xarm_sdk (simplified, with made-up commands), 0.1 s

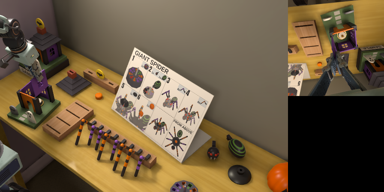R 401 100 196, 27 3 -96, -8 100 0, 3. Base. Camera -306 -869 1131, 61 40 -68, 55 -84 0
arm.set_servo_cartesian([400.8, 100.5, 195.6, 179.8, 16.0, -175.3])
arm.set_gripper_position(17)
base.move(0.0, 0.0, 0.0)

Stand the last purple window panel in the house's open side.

arm.set_servo_cartesian([401.7, 101.2, 186.5, 180.3, 15.8, -175.1])
arm.set_gripper_position(0)
base.move(0.1, -0.1, 0.0)
